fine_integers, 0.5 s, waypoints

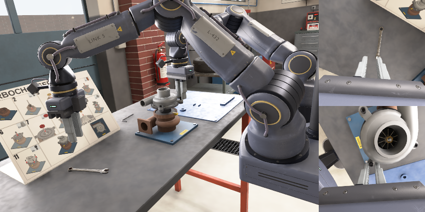R 432 46 137, 0 0 -100, 97 -23 0, 13. L 509 480 138, 0 -1 -100, 43 -90 1, 22. Base. Camera -55 775 394, 61 -73 -32, -78 -61 -10
43212,4565,13709,-24670,-19446,11,1323,50905,48035,13831,30570,6964,9,2186,0,0,0

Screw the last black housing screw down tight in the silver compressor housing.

43136,4603,13723,-25900,-17774,56,623,50907,48044,13822,30578,6967,11,2186,-5,-14,0
